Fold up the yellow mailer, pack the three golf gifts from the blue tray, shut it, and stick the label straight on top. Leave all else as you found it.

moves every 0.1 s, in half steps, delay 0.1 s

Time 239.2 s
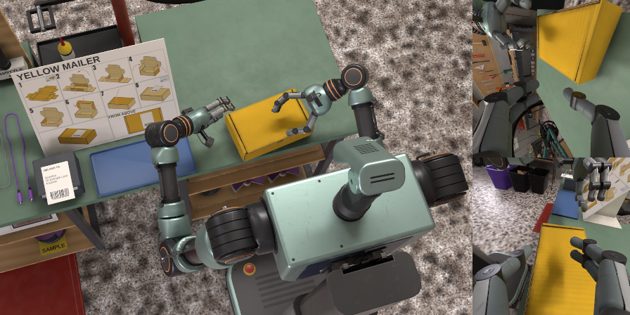C571 R543907423422553466452485587059t500461645i512537647m488538647e609900369 L498903423567546557459588477037t500527645i512473646m488473646e468894312

L509500414508474458500
L509518418509476455500
L491538428510470461500
L472556434507464469500
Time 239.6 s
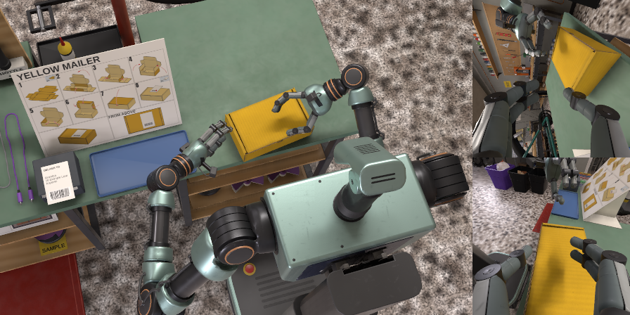C571 R543907423422553466452485587059t500461645i512537647m488538647e609900369 L498906407565523572491597477037t500527645i512473646m488473646e462882286

L457572433500458480500
L455574439495460489500
L470548460494476496500
L492514486497492499500
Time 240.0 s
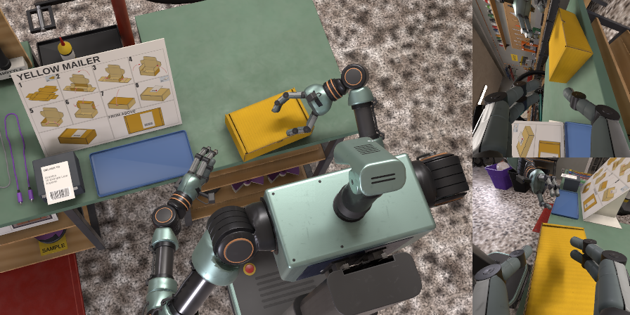C571 R543907423422553467452485587059t500461645i512537647m488538647e609900369 L489919396547519586507597475037t500527645i512473646m488473646e466875273

hold
hold
hold
L502496499
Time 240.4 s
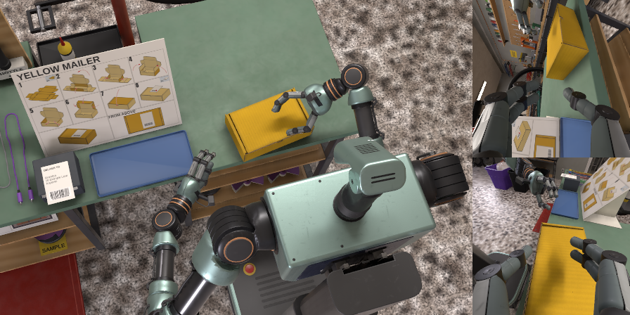C571 R543907423422553467452485587059t500461645i512537647m488538647e609899369 L489919396547519586507597475037t500527645i512473646m488473646e466875273

L504496498
L504496500
hold
L502496499
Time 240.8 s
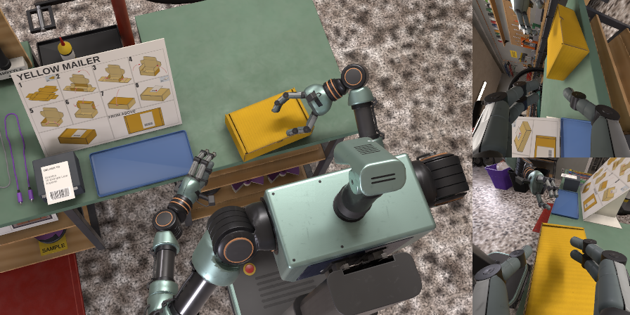C571 R543907423422553467452485587059t500461645i512537647m488538647e609899369 L490919396547519586507597475037t500527645i512473646m488473646e467875273

hold
hold
R503494497 L501494497
R503482497e500482500 L502480499e502484499
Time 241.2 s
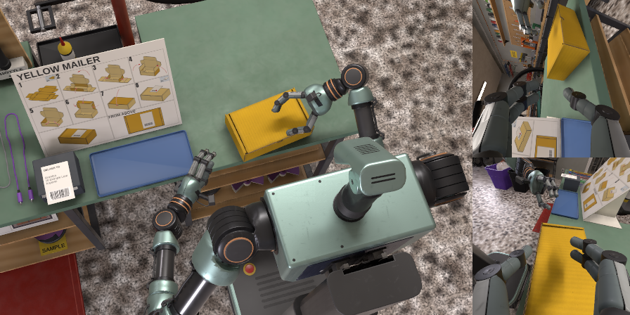C571 R543907423422553467452485587059t500461645i512537647m488538647e609900369 L490918396547519586507597475037t500527645i512473646m488473646e466875273

R502468499e500468500 L502468499e504472500
R502468499e500466500 L504468498e507470501
R502480499e500480500 L503482497e504482500
hold
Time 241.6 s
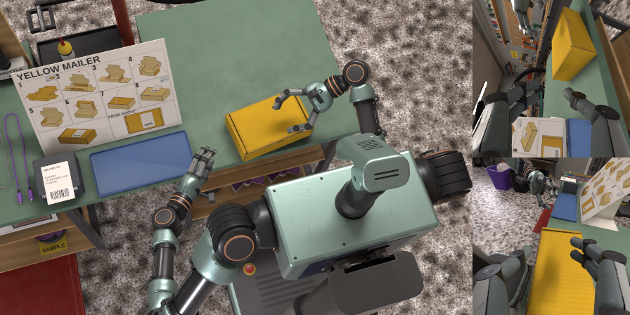C571 R543901423422553467452485587059t500461645i512537647m488538647e609894369 L490913396547519586507597475037t500527645i512473646m488473646e467870273

R502498499
hold
L502496499
hold
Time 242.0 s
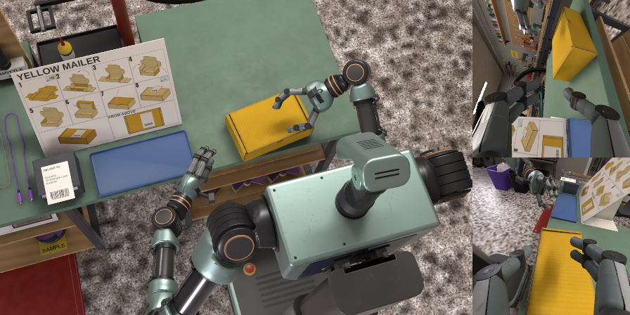C571 R543901423422553467452485587059t500461645i512537647m488538647e609894369 L490913396547519586507597475037t500527645i512473646m488473646e467870273

B499503500
B498509500
B495517500
B493525500
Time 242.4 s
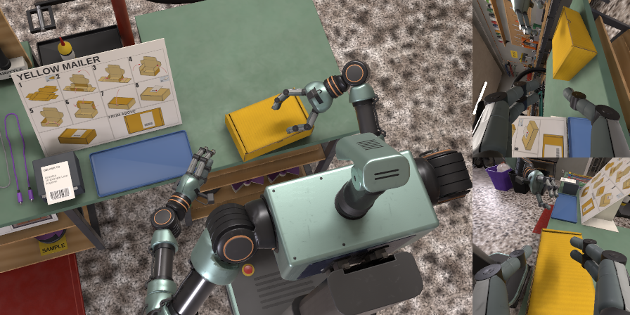C571 R541902422422553466452485587059t500461645i512537647m488538647e606894367 L487913394547519586507597475037t500527645i512473646m488473646e464870271

B491533500
B489540500
B487547500
B485552500
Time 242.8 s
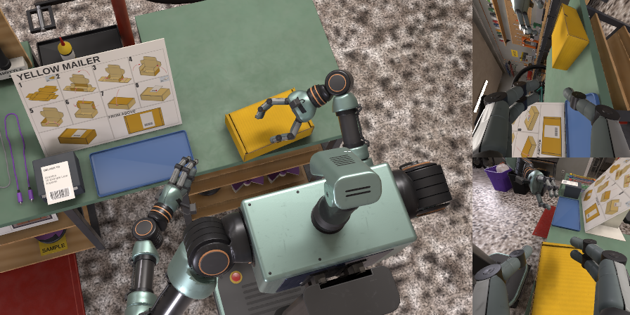C571 R526901412422553466452485587059t500461645i512537647m488538647e591894358 L473913385547519586507597475037t500527645i512473646m488473646e449869262

B484557500
B483562500
B482566500
B481568500
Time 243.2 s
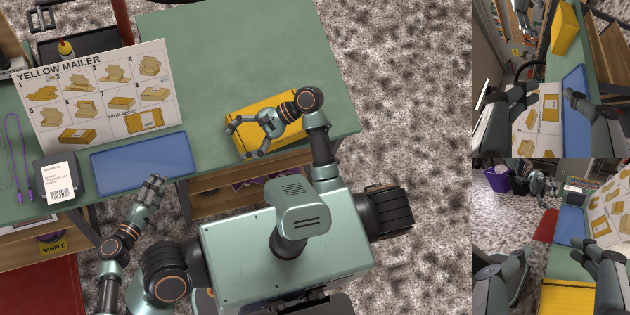C571 R503901399422553467452485587059t500461645i512537647m488538647e569894345 L450913372547519586507597475037t500527645i512473646m488473646e426869248

B480571500
B480571500
B480571501
B481568501
